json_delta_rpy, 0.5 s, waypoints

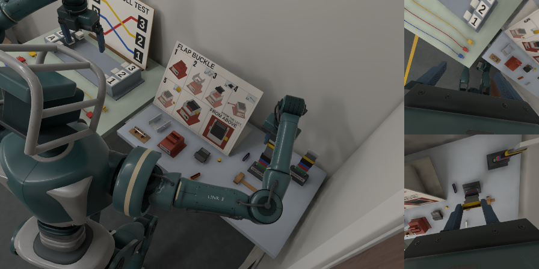R 378 -557 194, 6 -3 -100, -37 -93 1, 43. L 433 145 361, 0 0 -100, 0 -100 0, 110. Base. Camera -277 -399 1011, 60 9 -80, 28 -95 11

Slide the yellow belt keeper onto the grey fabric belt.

{"right": {"position": {"x": -0.9, "y": 0.0, "z": -27.5}, "grip": 0.34}, "base": {"forward": -0.1, "left": 0.1, "turn_left": 0.0}}
